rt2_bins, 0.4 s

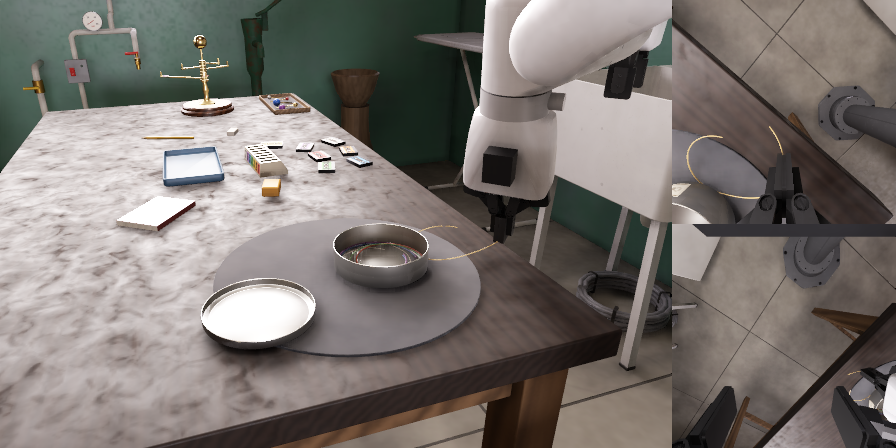R 442 -226 1024, 0 0 -100, 0 100 0, 89. L 520 -18 873, 2 -15 -99, -100 -10 0, 0. Camera 329 605 1155, 54 -73 -42, -81 -59 -1

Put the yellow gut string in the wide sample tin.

0 128 128 128 128 128 128 0 159 130 185 127 129 72 255
